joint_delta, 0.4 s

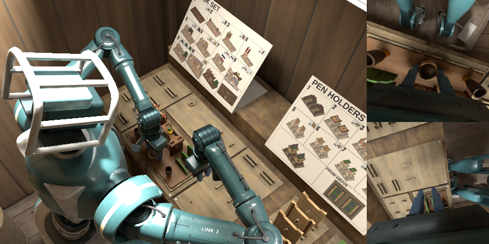R joints 85 57 -77 134 95 -99 -7, 322 -195 161, 0 0 -100, -99 11 0, 20. L joints 98 19 -117 123 -96 65 -77, 304 43 34, 0 -1 -100, 0 100 -1, 47. Torso joints 368. Base. Camera -95 -573 1191, 40 45 -80, 74 -67 -1

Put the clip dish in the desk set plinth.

L499495493497496495364490 B500500500
